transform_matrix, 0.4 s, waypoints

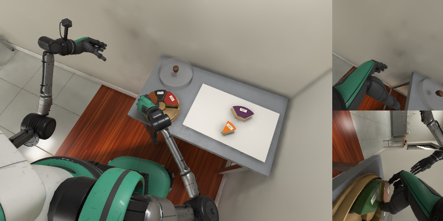R 445 -131 49, 72 -5 -69, 8 100 1, 34, tips 15 14 124, 15 80 125, 6 45 62, -10 42 56, -22 41 51. L 600 110 183, 11 -73 -68, -85 -42 31, 96, tips 15 12 123, 21 -106 124, 4 -106 125, -13 -107 122, -28 -104 102. Base. Camera 117 -326 819, 36 13 -92, 20 -98 -6
right matrix: -0.689 0.079 0.721 0.445 0.062 0.997 -0.050 -0.131 -0.722 0.010 -0.692 0.049; gripper: 0.034; thumb: 0.015 0.014 0.124; index: 0.015 0.080 0.125; middle: 0.006 0.045 0.062; ring: -0.010 0.042 0.056; little: -0.022 0.041 0.051
left matrix: 0.510 -0.854 0.108 0.600 -0.544 -0.417 -0.728 0.110 0.667 0.312 -0.677 0.183; gripper: 0.096; thumb: 0.015 0.012 0.123; index: 0.021 -0.106 0.124; middle: 0.004 -0.106 0.125; ring: -0.013 -0.107 0.122; little: -0.028 -0.104 0.102
base: 0.000 0.000 0.000

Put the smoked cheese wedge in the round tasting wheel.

right matrix: -0.689 0.079 0.721 0.445 0.062 0.997 -0.050 -0.131 -0.723 0.010 -0.691 0.041; gripper: 0.039; thumb: 0.014 0.010 0.124; index: 0.015 0.084 0.125; ring: -0.010 0.041 0.056; little: -0.021 0.041 0.052
left matrix: 0.509 -0.854 0.108 0.600 -0.544 -0.417 -0.728 0.111 0.667 0.312 -0.676 0.183
